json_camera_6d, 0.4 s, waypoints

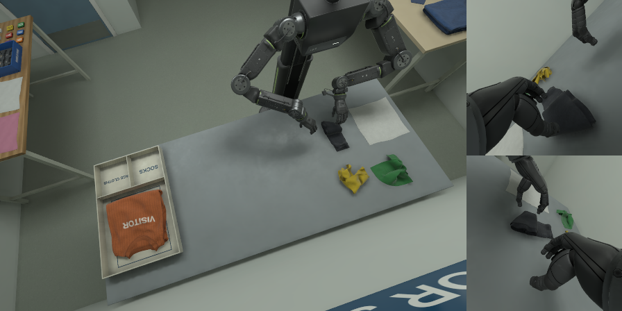R 416 -159 1191, 7 35 93, 95 25 -17, 46, tips 13 11 104, 18 69 106, 3 68 105, -10 69 102, -23 71 92. L 592 -211 1219, 10 59 80, -9 -80 60, 50, tips 12 -8 104, 18 -70 105, 3 -71 105, -11 -71 102, -23 -73 92. Base. Camera 1187, -7 -35 -93
{"right": {"position": [0.416, -0.159, 1.191], "rotation": [0.295, -0.901, 0.317, 0.953, 0.254, -0.167], "gripper": 0.046, "thumb": [0.013, 0.011, 0.104], "index": [0.018, 0.069, 0.106], "middle": [0.003, 0.068, 0.105], "ring": [-0.010, 0.069, 0.102], "little": [-0.023, 0.071, 0.092]}, "left": {"position": [0.592, -0.211, 1.219], "rotation": [-0.991, 0.135, 0.023, -0.095, -0.795, 0.599], "gripper": 0.050, "thumb": [0.012, -0.008, 0.104], "index": [0.018, -0.070, 0.105], "middle": [0.003, -0.071, 0.105], "ring": [-0.011, -0.071, 0.102], "little": [-0.023, -0.073, 0.092]}, "base": [0.000, 0.000, 0.000]}

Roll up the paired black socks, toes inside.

{"right": {"position": [0.416, -0.159, 1.191], "rotation": [0.296, -0.901, 0.317, 0.953, 0.254, -0.167], "gripper": 0.046, "thumb": [0.013, 0.010, 0.104], "index": [0.018, 0.069, 0.106], "middle": [0.003, 0.069, 0.105], "ring": [-0.010, 0.069, 0.102], "little": [-0.023, 0.071, 0.092]}, "left": {"position": [0.590, -0.209, 1.225], "rotation": [-0.992, 0.126, 0.022, -0.087, -0.787, 0.611], "gripper": 0.058, "thumb": [0.012, -0.003, 0.104], "index": [0.018, -0.075, 0.105], "middle": [0.003, -0.076, 0.105], "ring": [-0.011, -0.076, 0.102], "little": [-0.023, -0.077, 0.091]}, "base": [0.000, 0.000, 0.000]}
